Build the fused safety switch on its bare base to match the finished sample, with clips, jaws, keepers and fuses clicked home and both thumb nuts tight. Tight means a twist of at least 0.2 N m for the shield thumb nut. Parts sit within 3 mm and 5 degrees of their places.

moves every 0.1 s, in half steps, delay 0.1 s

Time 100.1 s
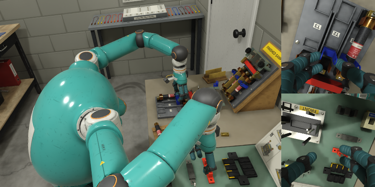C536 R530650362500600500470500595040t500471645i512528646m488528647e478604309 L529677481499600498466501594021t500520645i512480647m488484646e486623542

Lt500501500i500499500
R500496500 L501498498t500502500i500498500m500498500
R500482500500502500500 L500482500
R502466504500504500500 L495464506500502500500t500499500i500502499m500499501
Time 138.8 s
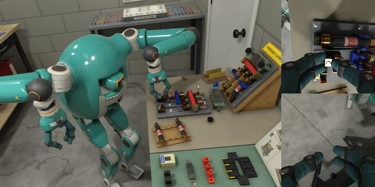C536 R414651392500600500562500578016t500483645i512516646m488516647e341602410 L506675482516599501599484503007t500513645i512488646m488490646e551624533

hold
hold
hold
L492506492494500501500
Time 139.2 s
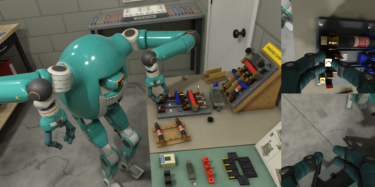C536 R414651392500600500562500578016t500483645i512516646m488516647e341602410 L504679482515599502599485503007t500513645i512488646m488490646e550626531

L487510484491500500500
L491508489494500501500
hold
L500500500
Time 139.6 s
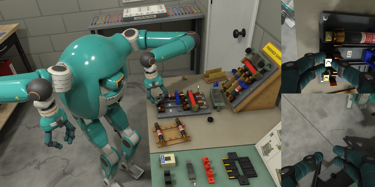C536 R414651392501600500562500578016t500483645i512516646m488516647e341602410 L503680479515599498599485503007t500513645i512488646m488490646e550628530

hold
hold
L499504498
L500506500
L500508500
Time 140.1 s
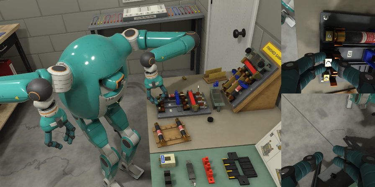C536 R414651392501600500562500578016t500483645i512516646m488516647e341602410 L503680479515599497599486503007t500513645i512488646m488490646e550628530

L500510500
L500510500
L500508500
L500506500
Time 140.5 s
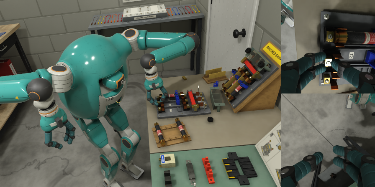C536 R414651392500600500562500578016t500483645i512516646m488516647e341602410 L503682479514599497599486503007t500513645i512488646m488490646e550629530

hold
hold
L500508500t500493498i500507497
L500512500
L500518500m500504499
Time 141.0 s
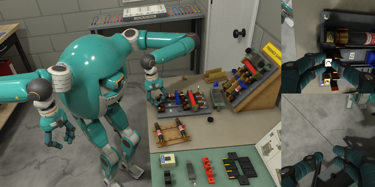C536 R414651392501600500562500578016t500483645i512516646m488516647e341602410 L503683479515599497599485504007t500513645i512488646m488490646e550629530

L500522500
L500526500i500506498
L502528499
L502530499
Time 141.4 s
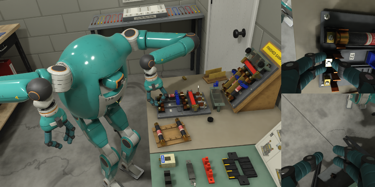C536 R414651392501600500562500578016t500483645i512516646m488516647e341602410 L503683479516599497599484504007t500514645i512489646m488490645e550630530

L502532499
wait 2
L502524499
L502514499
L502508499
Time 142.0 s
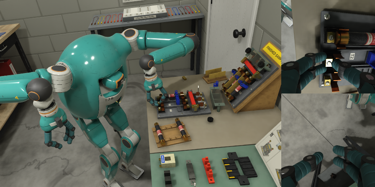C536 R413651392501600500562500578016t500483645i512516646m488516647e342602410 L502683479516599497599484504007t500514644i512489646m488491645e550630529

L500502500
L500500500
L500498500
Lt500492497
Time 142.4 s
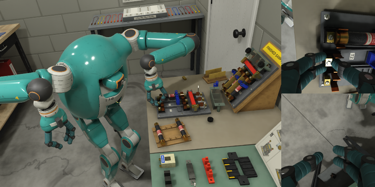C536 R414651392500600500562500578016t500483645i512516646m488516647e341602410 L503683479515599497599485504007t500514645i512489646m488490646e550630530

Lm500504498
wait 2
Lt500496498i500503499m500502499
Lt500501500i500501500m500500501
Lt500502500i500498500m500498500
Lt500503500i500497500m500497500
Lt500503500i500496500m500496500
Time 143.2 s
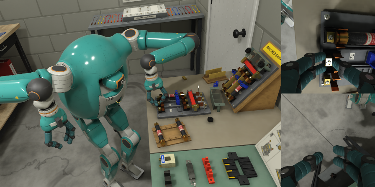C536 R414650392501600500562500578016t500483645i512516646m488516647e341602410 L503683479514599497599486503010t500515646i512487647m488489646e550630530

Lt500502500i500497500m500497500
Lm500497500
Li500499500
L500492500m500498501
L500474500m500498501
